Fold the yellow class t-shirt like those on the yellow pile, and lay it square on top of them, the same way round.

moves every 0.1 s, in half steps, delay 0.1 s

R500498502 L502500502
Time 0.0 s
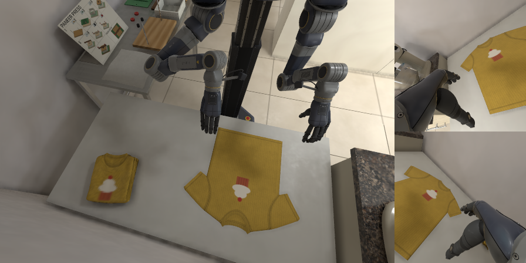C564 R514664347500600500491500400096t515488623i521606624m504606625r487607622l472604602e452647404 L610673341500600500509500600096t515512623i521394624m504394625r487393622l472396602e614683413

R488500502500504500500
R467504503500508500500
R449506505500512500500 L500498502
R439508505500516500500
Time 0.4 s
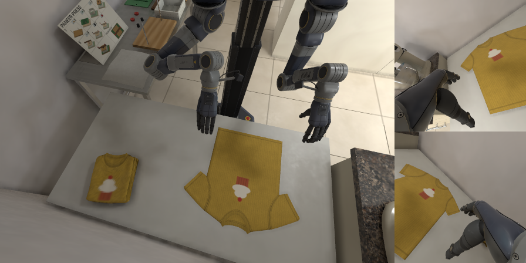C564 R509665347500600500487500401096t515488623i521606624m504606625r487607622l472604602e451648407 L611673341500600500509500600096t515512623i521394624m504394625r487393622l472396602e614683413

R432510507500518500500e484506556
R424510505500520500500e483504560
R419510505500522502500e485506561
R414510506500522502500e492508559
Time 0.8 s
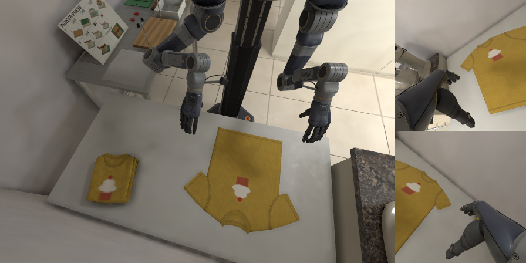C564 R493667348500600500473500404096t515488623i521606624m504606625r487607622l472604602e448649420 L610673341500600500509500600096t515512623i521394624m504394625r487393622l472396602e614682413

R412512506500522500500e496508558
R408512505500524500500e498506554
R404512507500526500500e501504549
R402512506500526502500e500502542
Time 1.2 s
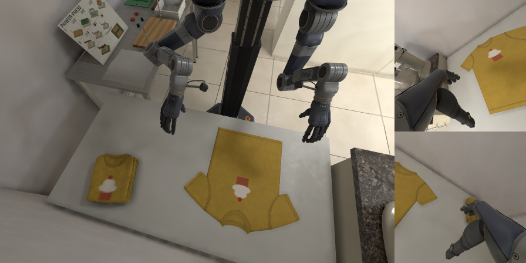C564 R472670349500600501456501410096t515488623i521606624m504606625r487607622l472604602e447651433 L610673341500600500509500600096t515512623i521394624m504394625r487393622l472396602e614682413

R402512506498526502500e501502536
R402512506498526502500e502500529
R404512507500524500500e501498520
R404512507500524500500e500496514
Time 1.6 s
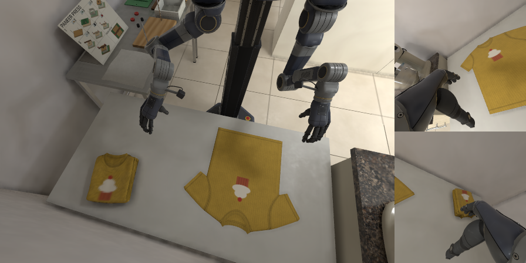C564 R447673350501600500437500422096t515488623i521606624m504606625r487607622l472604602e447651442 L610673341500600500509500600096t515512623i521394624m504394625r487393622l472396602e614683413

R406512505500524502500e497496508
R410510505500524502500e496494501
R416510506500522502500e496494499
R420510507500522502500e495492495
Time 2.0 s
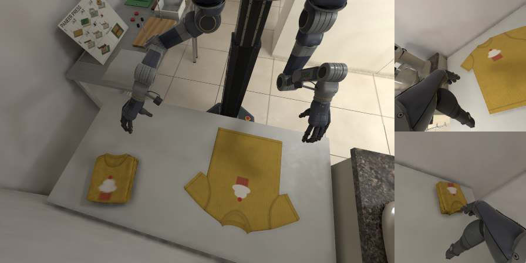C564 R429676351500600500425501433096t515488623i521606624m504606625r487607622l472604602e446650443 L610673341500600500509500600096t515512623i521394624m504394625r487393622l472396602e614683413

R426508506498520502500e493490493
R433506505498518500500
R441506504500516500500
R449506503500514502500
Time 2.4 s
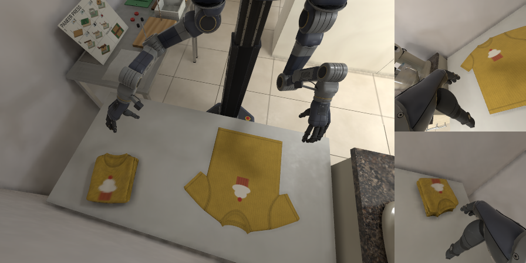C564 R412678352501600500416501445096t515488623i521606624m504606625r487607622l472604602e445648442 L610673341500600500509500600096t515512623i521394624m504394625r487393622l472396602e614683413

R465502503500510502500
hold
hold
R504498503
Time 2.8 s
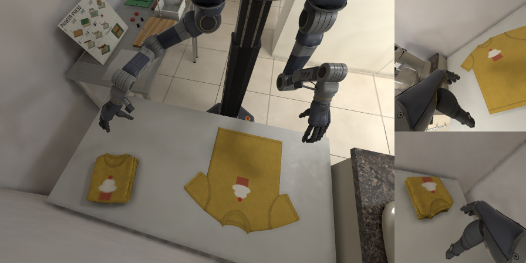C564 R406679352500600500413501450096t515488623i521606624m504606625r487607622l472604602e444647440 L610673341500600500509500600096t515512623i521394624m504394625r487393622l472396602e614683413

hold
hold
R504498503
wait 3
R502502502 L502504502
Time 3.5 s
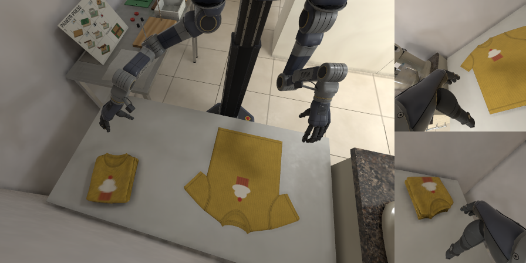C564 R406679352500600500413500450096t515488623i521606624m504606625r487607622l472604602e445648441 L610673341500600500509500600096t515512623i521394624m504394625r487393622l472396602e614683413

R502512502e498512500 L502516502e500516500
R502528502e498528500 L502530502e501532496
R502540502e500542500 L502542502e500542500
R502548500e504546501 L502550500e499544510
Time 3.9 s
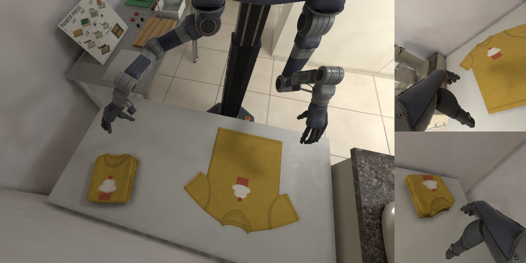C564 R406684352500600500413500450096t515488623i521606624m504606625r487607622l472604602e444651441 L610678341500600500509500600096t515512623i521394624m504394625r487393622l472396602e614686414

R502548502e502544500 L504548501e499542508
R504540503e500540500 L504540503e500540502
R504534503e500540500 L502536502e500540498
R502534500e500540498 L502538502e500540498
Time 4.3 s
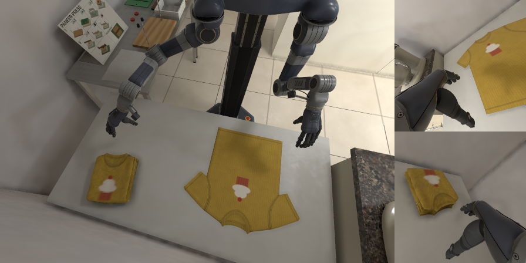C564 R406695352500600500413500450096t515488623i521606624m504606625r487607622l472604602e445661441 L610689341500600500509500600096t515512623i521394624m504394625r487393622l472396602e614696415

R502536500e500540498 L502540502e500540498
R502538502e500540500 L502540502e500540500
R502536502e500538500 L502538502e500540498
R502528502e496534499 L504530503e502538488
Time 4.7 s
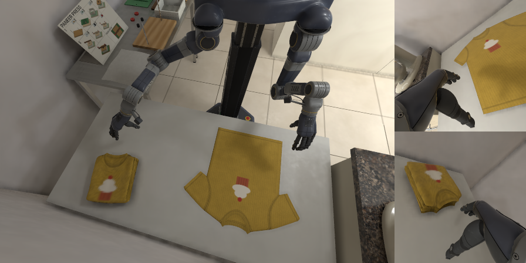C564 R406704352500600500413500450096t515488623i521606624m504606625r487607622l472604602e445670441 L610698341500600500509500600096t515512623i521394624m504394625r487393622l472396602e614704415

R502514500e496522499 L504514503e500526484
L502502500
hold
hold
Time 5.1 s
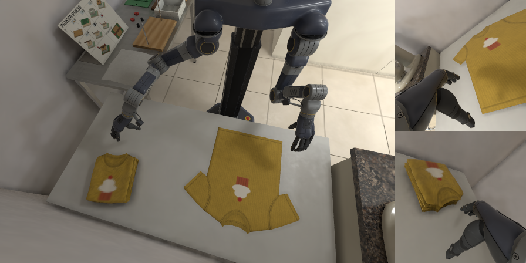C564 R406706352500600500413500450096t515488623i521606624m504606625r487607622l472604602e444675441 L610700341500600500509500600096t515512623i521394624m504394625r487393622l472396602e614710413

hold
hold
B502503498
B508511494
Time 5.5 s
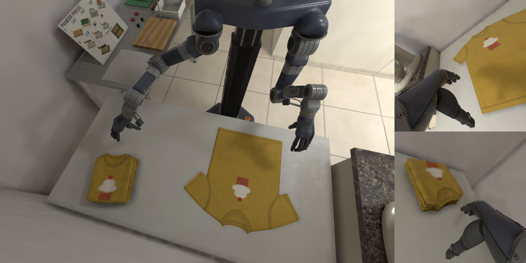C564 R406707352500600500413500450096t515488623i521606624m504606625r487607622l472604602e444675441 L610701341500600500509500600096t515512623i521394624m504394625r487393622l472396602e614710413

B517521489
R508496497 B524531484
B530539480
B535544478
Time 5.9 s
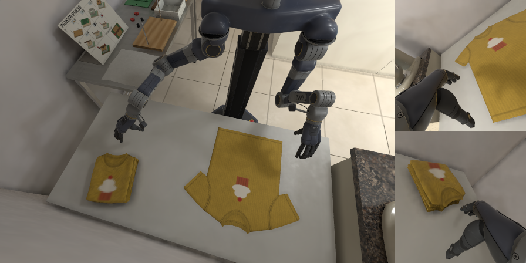C564 R412707350500600500411500453096t515488623i521606624m504606625r487607622l472604602e452675437 L616700330500600500513500599096t515512623i521394624m504394625r487393622l472396602e621710404

B537546476
B537547475
B536545476
B532540479
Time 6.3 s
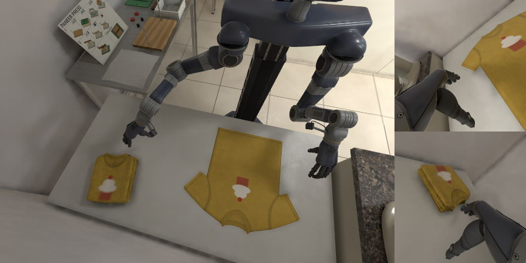C564 R424707342500600500408500460096t515488623i521606624m504606625r487607622l472604602e470675427 L626701308500600500520500598096t515512623i521394624m504394625r487393622l472396602e636710382

B526534482
B520526487
B512516492
hold
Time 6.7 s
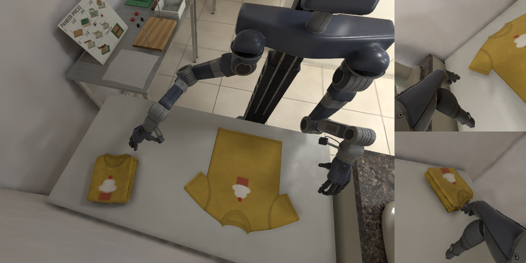C564 R432706337500600500406500465096t515488623i521606624m504606625r487607622l472604602e484675418 L632701292500600500525500597096t515512623i521394624m504394625r487393622l472396602e647710363

hold
hold
hold
hold
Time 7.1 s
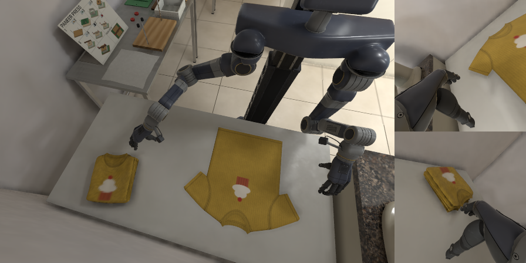C564 R431707338500600500406500465096t515488623i521606624m504606625r487607622l472604602e484675418 L631700293500600500525500597096t515512623i521394624m504394625r487393622l472396602e647710363

hold
hold
hold
hold
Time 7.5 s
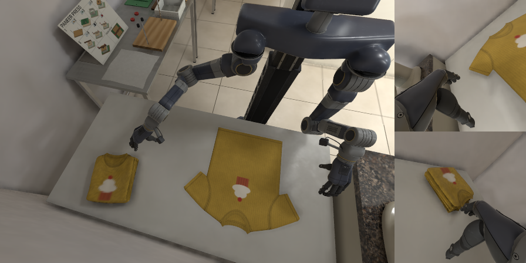C564 R432707337500600500406500465096t515488623i521606624m504606625r487607622l472604602e484675418 L631701292500600500525500597096t515512623i521394624m504394625r487393622l472396602e647710363

hold
R523496491500494500500t500505501i500496501m500495500r500495500l500497502 L499500508t500495501i500504501m500505500r500505500l500503502
R543494482500488500500t500512501i500488501m500488500r500488500l500491505 L496500516t500489501i500512501m500512500r500512500l500509505
R553494479500484500500t500512501i500486501m500488500r500488500 L493500519t500488501i500514501m500512500r500512500
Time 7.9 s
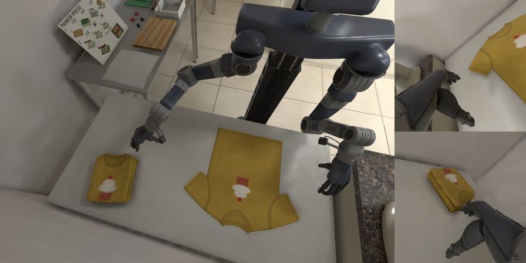C564 R436706335500600500408500461091t515494624i521599626m504600625r488600622l472601604e485675418 L630701294500600500525500597091t515506624i521401626m504400625r488399622l472399604e647710364

R555494480500482500500t500512500i500489500m500488500r500488500l501491504 L493500519t500487500i500511500m500512500r500512500l501509504
R558494478500482500500t500512500i500489500m500488500r500488500l501490503e502502498 L493500521t500488500i500511500m500512500r500512500l501510503
R562494475500482500500t500512500i500489500m500488500r500488500l500490502e500500498 L491500521t500488500i500511500m500512500r500512500l501511502
R564496473500482500500t500506500i500494500r500493500e501504494 L491502523t500494500i500506500r500507500l500506501
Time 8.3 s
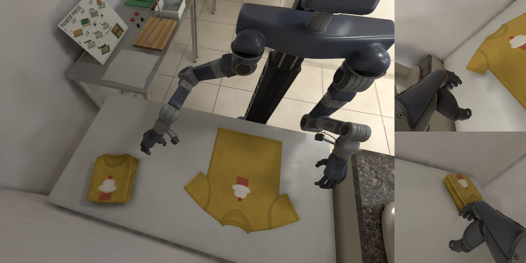C564 R447705331500600500413500450063t515508624i521585626m504586625r488586622l473589609e485677418 L628701298500600500525500597063t515492624i521415626m504414625r488414622l473412609e647710367

R566496473500480500500t500512499i500496499m500498499r500495500l500495500e501506490 L491502523t500488499i500504499m500502499r500505500l500505500
R571494472500478500500t500501500i500497500m500497500r500497500l500497500e500506488 L491502523t500499500i500503500m500503500r500503500l500502500
R573494470500478500500t500499500i500499500m500499500r500497500l500496500e498504486 L490502525t500501500i500501500m500501500r500503500l500504500
R575496470500478500500t501515498i500490499m500494500e499504482 L490502525t501485498i500510499m500506500r500502500
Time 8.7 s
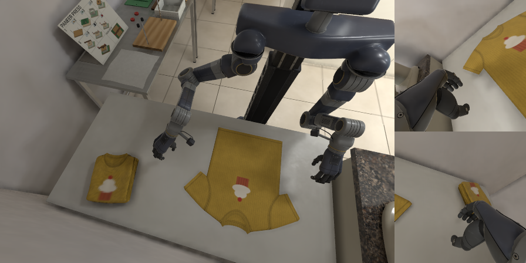C564 R462705324499600500422500437049t515516624i521579625m504580625r488579622l472582609e486678416 L626701303500600500525500597049t515484624i521421625m504420625r488420622l473418609e648711371

R577496469500476500500t500502500i500498500m500497500e499504480 L490504525t500498500i500502500m500502500
R577496469500476500500t500509499i500495500m500496500e497502475 L488504525t500491499i500505500m500504500
R579498467500478498500t499493501i500504501m500501501e496502469 L488504527t499507501i500496501m500500501
R582500465500480498500i500503500m500501500e497502463 L488506527i500497500m500499500
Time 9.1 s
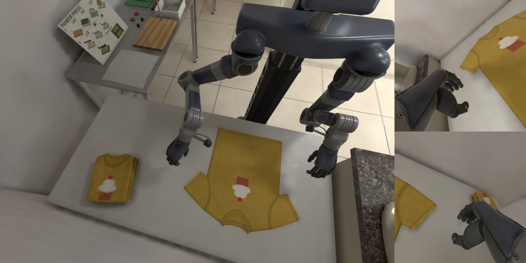C564 R481704316500600501436500423038t515523624i521574625m504576625r488578622l472580609e485678410 L623702309500600500525500597038t515477624i521426625m504424625r488422622l473420609e649711377

R584500465500480500500e498502459 L488506525
R586498466498480500500e500502456 L490506525
R586500466498482500500e501502450 L490506527
R588500464500482500500e502500444 L490506527
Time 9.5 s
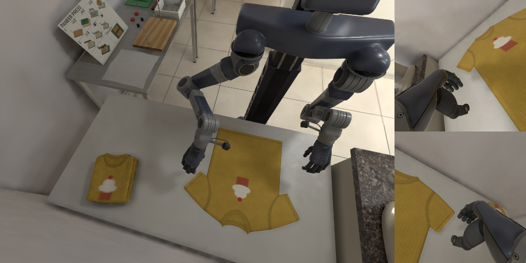C564 R497704309500600500447500415045t514517625i521577625m504577625r488578622l472580609e485679402 L620704313500600500525500597046t515483625i521423625m504422625r488422622l473420609e651711382

R588500464500480500500e506498440 L488506525
R588500464500480500500e509496439 L488508525
R588502464500480500500e511496437 L488508525
R588502464500480500500e515496436 L488508525
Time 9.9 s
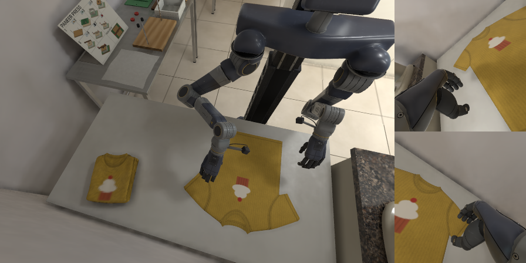C564 R517705300499600500461500408046t514517625i521577625m504577625r488578622l472580609e486678389 L617705319500600500525500597046t515483625i521423625m504422625r488422622l473420609e654710387

R588502464498480500500e519494436 L490508525
R588502464498480500500e523494435 L490508525
R590502464500480498500e527494435 L488508525
R588504464500480498500e531492438 L491510523
